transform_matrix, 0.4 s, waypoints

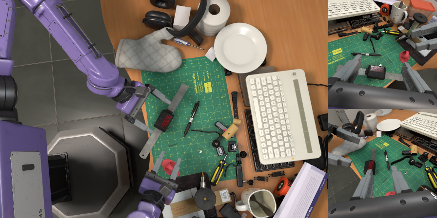R 469 26 148, 45 73 -52, 85 -52 0, 42. L 450 166 146, 62 -50 -60, -63 -78 0, 94. Camera 458 50 1015, 2 15 -99, 99 -14 0
right matrix: 0.269 0.851 0.450 0.469 0.439 -0.524 0.729 0.026 0.857 0.001 -0.515 0.148; gripper: 0.042
left matrix: 0.466 -0.630 0.621 0.450 -0.379 -0.776 -0.504 0.166 0.800 -0.001 -0.601 0.146; gripper: 0.094

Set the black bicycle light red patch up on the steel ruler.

right matrix: 0.270 0.851 0.451 0.469 0.439 -0.525 0.729 0.026 0.857 0.001 -0.516 0.148
left matrix: 0.467 -0.632 0.618 0.448 -0.380 -0.775 -0.505 0.164 0.798 0.000 -0.602 0.155
